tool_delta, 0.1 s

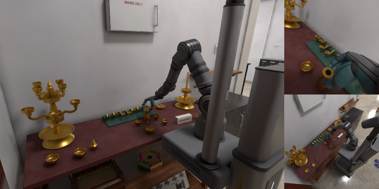R 37 440 986, -24 91 -33, -81 0 59, 28, tips 13 19 104, 20 60 105, 5 60 105. Base. Camera 523, 0 32 95, 100 -1 0

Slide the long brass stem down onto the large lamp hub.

R500500500500500500497t500498500i500496500m500496500 B500500500
